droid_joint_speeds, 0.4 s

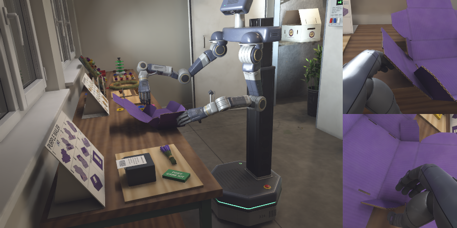R joints 12 60 -12 45 41 -100 -77, 608 -188 854, -3 -11 -99, 17 98 -11, 42, tips 15 19 125, 21 75 125, 4 75 126, -12 76 122, -28 78 109. L joints 21 -8 2 106 56 -63 -19, 452 165 804, 23 -66 -72, -97 -7 -24, 96, tips 8 28 115, 22 -108 123, 4 -106 125, -12 -107 121, -28 -104 102. Torso joints 529. Base. Camera 932 1650 1346, -24 -92 -30, -96 27 -7

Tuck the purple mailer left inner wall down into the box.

[0.00, -0.05, -0.01, -0.18, -0.02, 0.16, -0.13, 0.75, 0.000, 0.011, 0.000, 0.000, -0.012, 0.000, 0.000, -0.014, 0.000, 0.000, -0.012, 0.000, 0.000, -0.012, 0.000, 0.00, 0.00, 0.00, 0.00, 0.00, 0.00, 0.00, 0.00, 0.000, 0.000, 0.000, 0.000, 0.000, 0.000, 0.000, 0.000, 0.000, 0.000, 0.000, 0.000, 0.000, 0.000, 0.000, 0.000, 0.000, 0.000, 0.000]
